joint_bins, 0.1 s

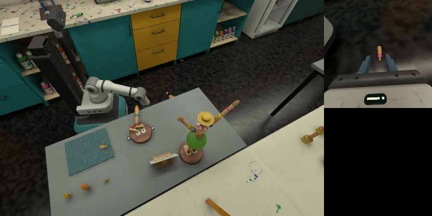R joints 13 93 87 64 50 1, 447 67 54, -17 75 -64, 98 20 -2, 43. Torso joints 55. Base. Camera 525 -1020 1662, 7 57 -82, 99 -11 1

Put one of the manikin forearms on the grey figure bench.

128 128 128 128 128 128 99 128 128 128 128
